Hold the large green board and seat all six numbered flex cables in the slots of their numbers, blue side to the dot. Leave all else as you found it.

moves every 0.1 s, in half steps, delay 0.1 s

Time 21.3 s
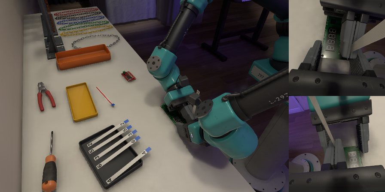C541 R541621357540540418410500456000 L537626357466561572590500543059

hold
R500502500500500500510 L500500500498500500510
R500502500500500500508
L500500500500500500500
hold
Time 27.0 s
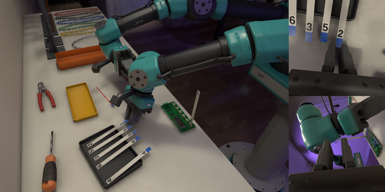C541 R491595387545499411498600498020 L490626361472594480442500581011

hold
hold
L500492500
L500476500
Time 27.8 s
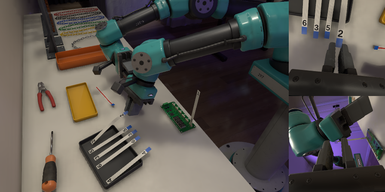C541 R494595381545499411498600498020 L492611360463590476446500584011

R545500409 L574446452497544508500
R551500401 L582460450500550502500
R548500405 L577474455500548500500
R542498416 L568480462500540498500
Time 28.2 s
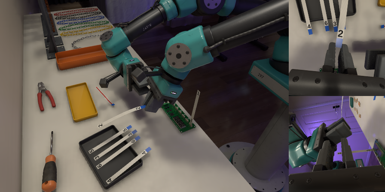C541 R503595363545499411498600498020 L506602351454588487473500596011

R530500434 L552484471500532498500
R515500454 L534490480500522498500
R505500464 L521496488500514500500
R503500464 L509498494
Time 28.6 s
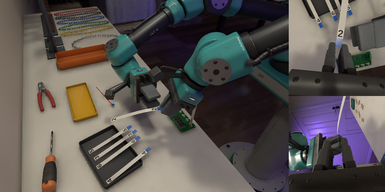C541 R508594350545499411498600498020 L516599345453588497494500600011

R503500464
R501500472 L500500500502500498500
R499498482
hold
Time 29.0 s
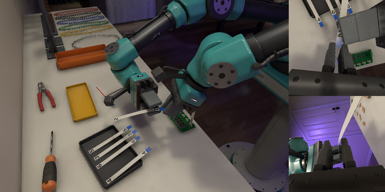C541 R508594343545499411498600498020 L517598344453588498495500600011

hold
hold
R500500500500500500480
hold
hold
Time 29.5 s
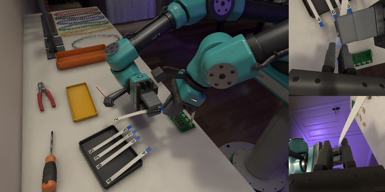C541 R508594342545499411498600498018 L517598344453588498496499600011

hold
R500500500
L500502500
hold
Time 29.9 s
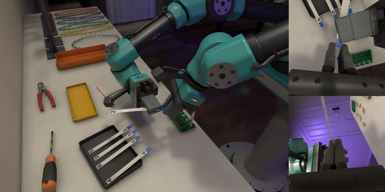C541 R508594342545499411498600498000 L517598344453588498496500600011

hold
L502500500500500500540
L504500501500500500540
L510500502500500500540
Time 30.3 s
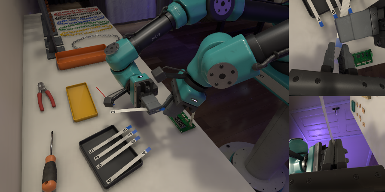C541 R508594342545499411498600498000 L517598344453588498495500600018

R502502502500500502500 L514502501498502502540
R507506507498498510500 L518506493488510510540
R512508514495496517500 L519512485478518518540
R516514521493494529500 L524518480483526525540
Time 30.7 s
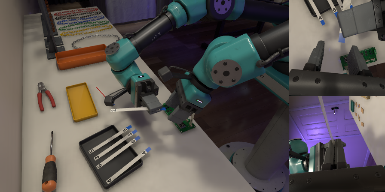C541 R510595344546501411491600496000 L521600343446584494502508600058

R526522533489490547500 L530524479502536533536
R535528541485488560500 L540530479517542538500
R536530545484486564500 L544532482527542540500
R535530543487486563500 L541532489526542535500
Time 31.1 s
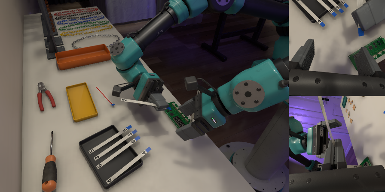C541 R515600351550510414458590486000 L528605339429569515526505597090

R532526534488488555500 L533530500516542523500
R529524530489490547500 L524526513508544512500
R530522526489490547500 L517526517503548507500
R534524525489488551500 L514528525500554502500
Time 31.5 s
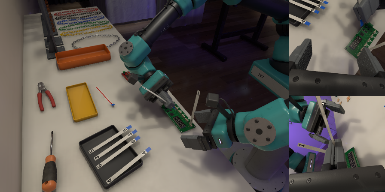C541 R523606359550524417426561473000 L535611340432554549559501581094

R538526523486488554500 L513528531496556497500
R541526520486488556500 L511526530491556492500
R540526515488488555500 L509526530490552490500
R534522512489490547500 L506526534491536492500
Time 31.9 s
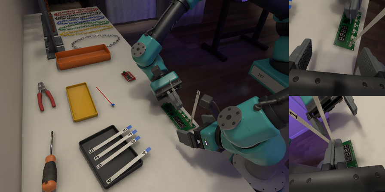C541 R531611363546534418412528463000 L537616346456558568584501554094

R527518509491492539500 L504528535494518497500
R519512506493494527500 L502524533
R513508504497496518500 L500518524
R508504503498498510500 L500510512498500500500
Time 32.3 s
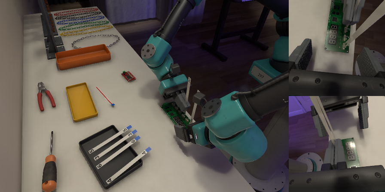C541 R536615365540540418410502457000 L538622353466561571590500543094

hold
hold
hold
R504508489 L494512511500500500460
R510516479 L490522523500500500460
